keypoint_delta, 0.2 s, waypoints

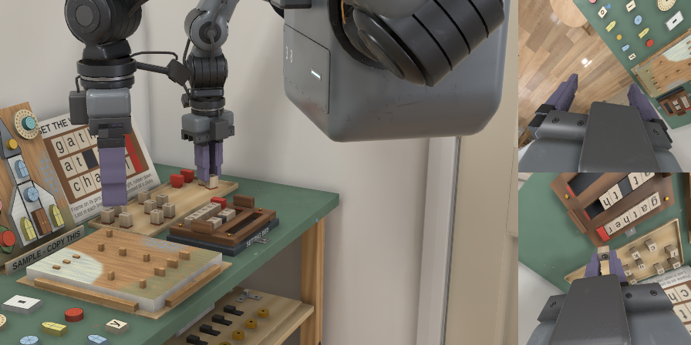R -99 494 1539, 0 100 0, -76 0 -65, 19. L -180 319 956, 0 100 0, -19 0 98, 94. Base. Camera 587, 0 31 95, 100 0 0

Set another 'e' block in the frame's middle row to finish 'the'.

R519500485490500479511500519 L500500500 B500500500
